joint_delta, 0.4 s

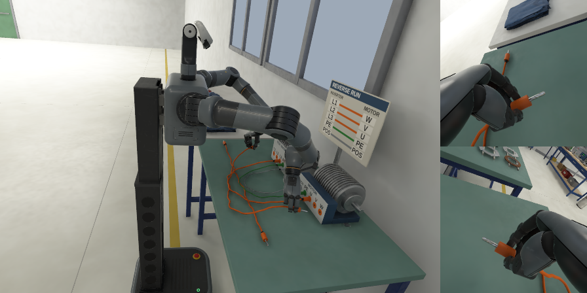R joints 87 55 -113 89 -96 84 -12, 500 -270 101, 13 -1 -99, -41 -91 -5, 12, tips 17 32 123, 25 62 124, 6 58 124, -14 42 56. L joints 76 65 -100 95 -100 90 -6, 459 302 100, 12 2 -99, 56 -83 5, 12, tips 16 -34 123, 25 -63 125, 6 -61 124, -13 -42 56. Torso joints 787. Base. Camera 27 -1107 784, 15 89 -43, 99 -12 9

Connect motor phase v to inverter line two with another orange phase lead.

R497420506467440457414488t503525490i499488495m500487494r500500501 L504450491476429453398488t503475489i499515495m500510495r500500501 B500500500
